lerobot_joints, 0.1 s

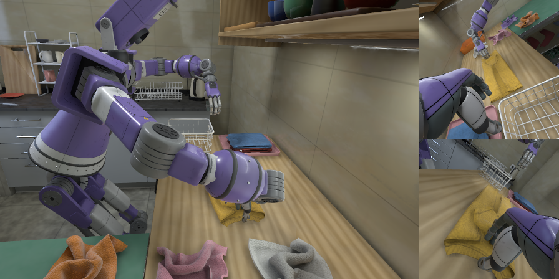R joints 91 58 -88 67 134 -70 -102, 481 -300 19, -1 14 -99, -4 99 14, 35, tips 15 17 125, 21 67 126, 4 67 126, -12 67 122. L joints 109 70 -80 107 116 -68 -50, 448 222 203, 0 0 -100, -15 99 0, 57, tips 15 -11 125, 21 -82 125, 4 -83 125, -12 -83 122. Torso joints 427. Base. Camera 268 -909 528, 15 91 -38, 99 -14 4
{"right_j1.pos": 91.1, "right_j2.pos": 58.4, "right_j3.pos": -87.8, "right_j4.pos": 66.8, "right_j5.pos": 134.0, "right_j6.pos": -69.7, "right_j7.pos": -102.3, "right_grip.pos": 37, "right_thumb_x.pos": 14.7, "right_thumb_y.pos": 17.0, "right_thumb_z.pos": 124.7, "right_index_x.pos": 21.1, "right_index_y.pos": 67.4, "right_index_z.pos": 125.8, "right_middle_x.pos": 4.1, "right_middle_y.pos": 67.2, "right_middle_z.pos": 125.6, "right_ring_x.pos": -12.5, "right_ring_y.pos": 67.4, "right_ring_z.pos": 122.0, "left_j1.pos": 109.4, "left_j2.pos": 70.0, "left_j3.pos": -80.4, "left_j4.pos": 106.8, "left_j5.pos": 116.1, "left_j6.pos": -67.8, "left_j7.pos": -49.5, "left_grip.pos": 59, "left_thumb_x.pos": 14.9, "left_thumb_y.pos": -10.7, "left_thumb_z.pos": 124.6, "left_index_x.pos": 20.8, "left_index_y.pos": -82.4, "left_index_z.pos": 125.2, "left_middle_x.pos": 3.9, "left_middle_y.pos": -82.7, "left_middle_z.pos": 125.1, "left_ring_x.pos": -12.3, "left_ring_y.pos": -83.2, "left_ring_z.pos": 121.8, "t1.pos": 427.3, "forward.pos": 0.0, "left.pos": 0.0, "turn_left.pos": 0.0}

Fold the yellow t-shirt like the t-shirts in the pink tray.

{"right_j1.pos": 89.9, "right_j2.pos": 57.8, "right_j3.pos": -87.2, "right_j4.pos": 65.7, "right_j5.pos": 135.4, "right_j6.pos": -69.9, "right_j7.pos": -103.6, "right_grip.pos": 24, "right_thumb_x.pos": 14.7, "right_thumb_y.pos": 24.0, "right_thumb_z.pos": 124.8, "right_index_x.pos": 21.1, "right_index_y.pos": 61.4, "right_index_z.pos": 125.8, "right_middle_x.pos": 4.1, "right_middle_y.pos": 61.2, "right_middle_z.pos": 125.6, "right_ring_x.pos": -12.5, "right_ring_y.pos": 61.4, "right_ring_z.pos": 122.0, "left_j1.pos": 109.5, "left_j2.pos": 69.9, "left_j3.pos": -80.4, "left_j4.pos": 106.7, "left_j5.pos": 116.1, "left_j6.pos": -67.9, "left_j7.pos": -49.5, "left_grip.pos": 59, "left_thumb_x.pos": 15.0, "left_thumb_y.pos": -11.2, "left_thumb_z.pos": 124.5, "left_index_x.pos": 20.7, "left_index_y.pos": -82.6, "left_index_z.pos": 125.2, "left_middle_x.pos": 4.0, "left_middle_y.pos": -82.6, "left_middle_z.pos": 125.0, "left_ring_x.pos": -12.2, "left_ring_y.pos": -83.3, "left_ring_z.pos": 121.1, "t1.pos": 427.1, "forward.pos": 0.0, "left.pos": 0.0, "turn_left.pos": 0.0}
